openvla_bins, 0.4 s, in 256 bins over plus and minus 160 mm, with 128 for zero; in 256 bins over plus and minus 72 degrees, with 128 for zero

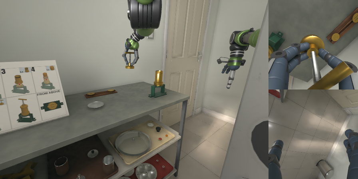R 582 -70 780, 14 72 68, 34 -68 65, 126, tips 0 -75 146, 12 74 147, -12 74 147. L -29 -177 828, -14 93 34, -94 -23 26, 16, tips 0 18 145, 12 -16 146, -12 -15 146. Base. Camera 1093, 0 -95 -30

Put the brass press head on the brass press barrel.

128 128 128 128 128 128 255 128 128 128 128 128 128 128 128 128 212 126 136 128 127 128 3 128 128 128 128 128 128 128 128 128 128 128 128
